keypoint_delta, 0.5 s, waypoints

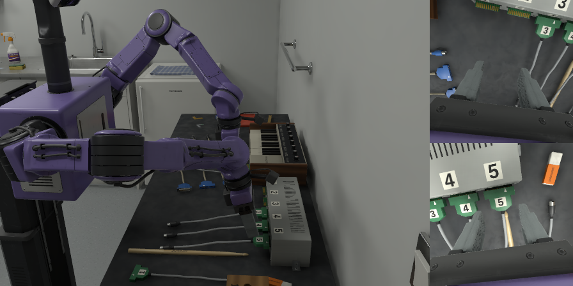R 85 608 913, 27 96 -2, -7 0 -100, 55. L 48 539 1143, 9 100 -1, -8 0 -100, 55. Base. Camera 707, -1 38 93, 100 2 0

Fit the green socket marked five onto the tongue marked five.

R478416502499501500498501500 L500500500 B500500500
